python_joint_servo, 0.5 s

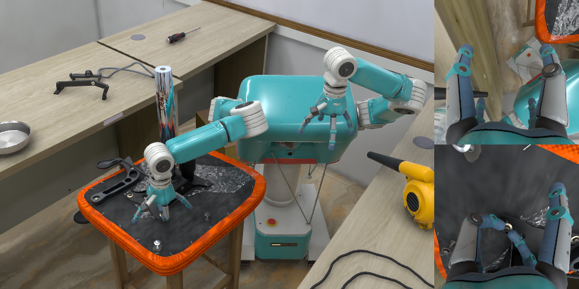R joints 148 15 121 91 -120 -80 94, 545 -458 652, -1 0 -100, -94 -34 1, 12, tips 0 -13 111, 84 0 117, 0 12 111, -84 0 117. L joints 155 35 -70 66 -55 115 -13, 448 10 894, 0 0 -100, 0 -100 0, 126, tips 0 73 123, 73 0 123, 0 -73 123, -73 0 123. Torso joints 24. Camera 1491 -333 1604, -81 3 -59, 1 100 3
right.servo_j([2.584, 0.259, 2.104, 1.588, -2.086, -1.390, 1.642])
right.gripper.move(0.012)
right.move_thumb(0.000, -0.013, 0.111)
right.move_index(0.084, 0.000, 0.117)
right.move_middle(0.000, 0.012, 0.111)
right.move_ring(-0.084, 0.000, 0.117)
left.servo_j([2.712, 0.605, -1.228, 1.158, -0.955, 2.013, -0.218])
left.gripper.move(0.126)
left.move_thumb(0.000, 0.073, 0.123)
left.move_index(0.073, 0.000, 0.123)
left.move_middle(0.000, -0.073, 0.123)
left.move_ring(-0.073, 0.000, 0.123)
torso.move(0.024)

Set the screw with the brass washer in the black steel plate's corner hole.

right.servo_j([2.575, 0.257, 2.109, 1.595, -2.076, -1.380, 1.635])
right.gripper.move(0.000)
right.move_thumb(0.000, -0.010, 0.109)
right.move_index(0.085, 0.000, 0.117)
right.move_middle(0.000, 0.008, 0.109)
right.move_ring(-0.085, 0.000, 0.117)
left.servo_j([2.712, 0.604, -1.229, 1.156, -0.956, 2.013, -0.219])
